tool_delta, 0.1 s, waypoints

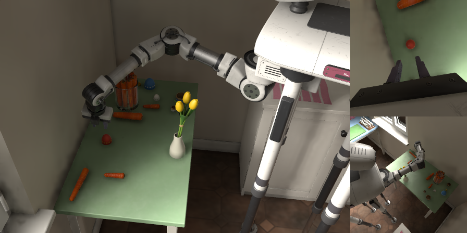R -281 1005 1068, -6 95 31, 98 10 -14, 36. Base. Camera 1161, 2 67 75, 100 -3 0

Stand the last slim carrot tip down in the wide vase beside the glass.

R387479510507505507500 B500500500
